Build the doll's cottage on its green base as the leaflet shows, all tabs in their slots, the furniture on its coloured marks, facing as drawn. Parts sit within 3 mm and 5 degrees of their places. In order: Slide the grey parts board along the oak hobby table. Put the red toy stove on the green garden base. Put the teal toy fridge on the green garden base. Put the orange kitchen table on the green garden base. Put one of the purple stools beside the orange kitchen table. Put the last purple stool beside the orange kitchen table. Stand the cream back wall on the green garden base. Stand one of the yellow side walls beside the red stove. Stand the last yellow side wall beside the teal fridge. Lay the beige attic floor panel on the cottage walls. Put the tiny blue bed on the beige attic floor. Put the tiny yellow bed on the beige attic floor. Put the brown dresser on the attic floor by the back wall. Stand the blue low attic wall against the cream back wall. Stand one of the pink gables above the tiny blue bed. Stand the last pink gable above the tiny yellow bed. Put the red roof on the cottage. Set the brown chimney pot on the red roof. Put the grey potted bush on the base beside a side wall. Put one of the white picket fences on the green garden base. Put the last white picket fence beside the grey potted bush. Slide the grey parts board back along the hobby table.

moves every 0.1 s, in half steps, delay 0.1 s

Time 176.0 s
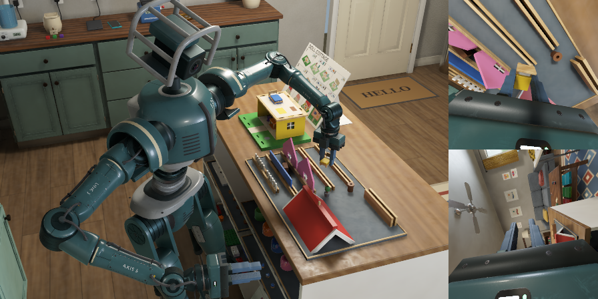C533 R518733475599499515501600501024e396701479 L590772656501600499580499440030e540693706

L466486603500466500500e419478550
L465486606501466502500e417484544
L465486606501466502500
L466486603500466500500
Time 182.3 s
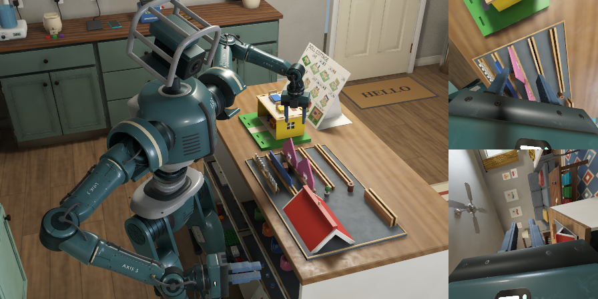C533 R518733475599499515501600501024e396701479 L568756691505600501592496461057e498680720

L516498400500540500500e557510496
L514498401501538497500e559518495
L514500401501538497500
L514500399501540497500
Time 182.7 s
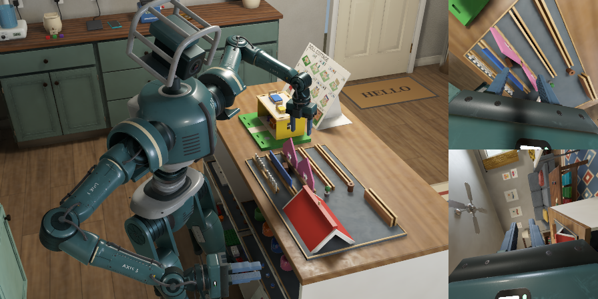C533 R518733475599499515501600501024e397700479 L571755673506600501579496439057e511683718

L511500398502540499500
L511498398502540499500
L512500396502538499500
L513500393503538497500
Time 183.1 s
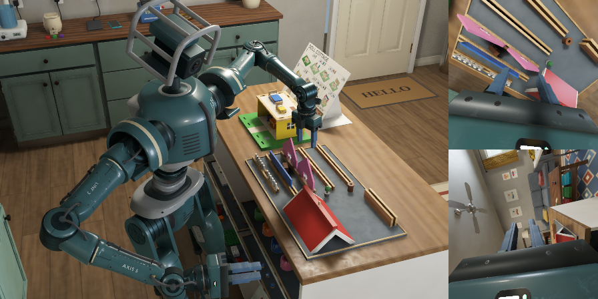C533 R518733475599499515501600501024e397701479 L574755648508600501556497417057e529688712

L511500389503538497500
L511500388502538499500
L512498387502538499500
L515498388504536498500
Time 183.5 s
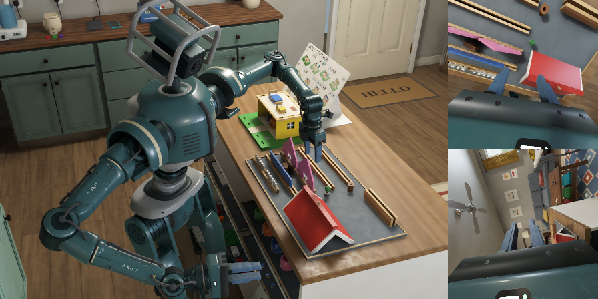C533 R518733475599499515501600501024e397701479 L576755628509600501534498406057e549695698

L516498390503532497500
L514500399501526497500
L510500416502520499500
L508500439502514499500
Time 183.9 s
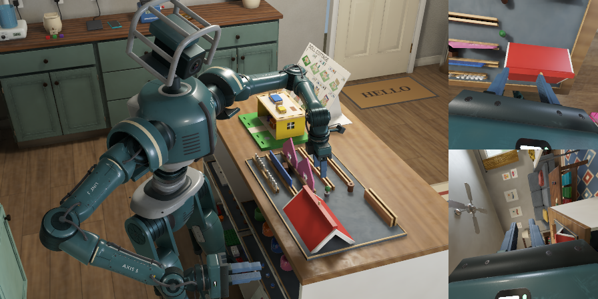C533 R518733474599499515501600501024e397701479 L579755606510599501515500401057e562700680

L506500460500508500500
L504500480499504498500e510494482
hold
hold
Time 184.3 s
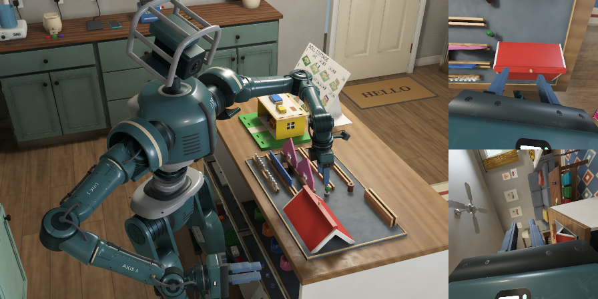C533 R518733475599499515501600501024e396701479 L580755601511599501510500401057e565700675

L498500501
hold
hold
B498501500
B494505500
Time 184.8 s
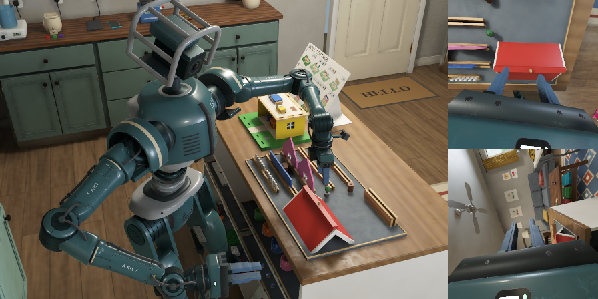C533 R518733475599499515501600501024e396701479 L579755601511599501510500401057e565700675

B487511500
B480517500
B474522500
B468526500
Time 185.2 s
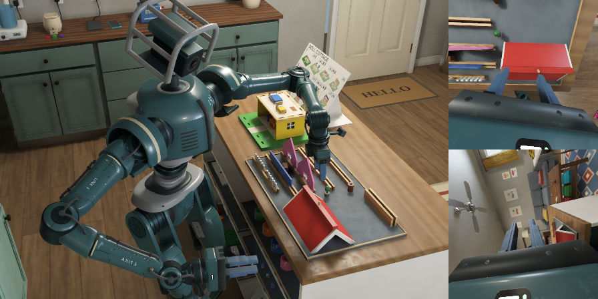C533 R514733486599499515501600501024e394701488 L576755613511599501510500401057e562700685

B464530499
B460533499
B457535500
B455537500
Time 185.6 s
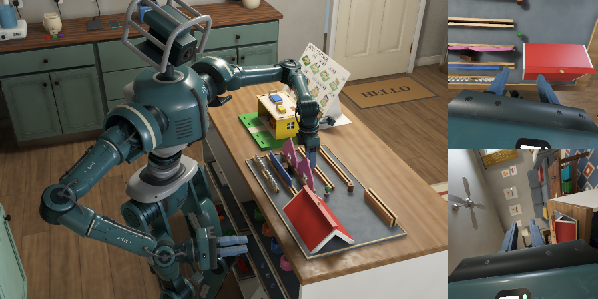C533 R509733504599499515501600501024e387701509 L570755631511599501510500401057e556700705

B455538500
B456537499
B457535500
B459533500
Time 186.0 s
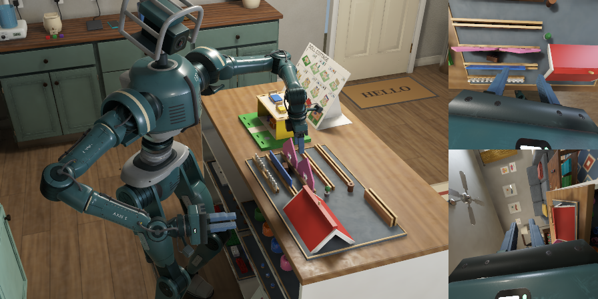C533 R502733528599499515501600501024e380701532 L563755654511599501510500401057e549700728

B463530500
B468527499
B474523499
B480517500
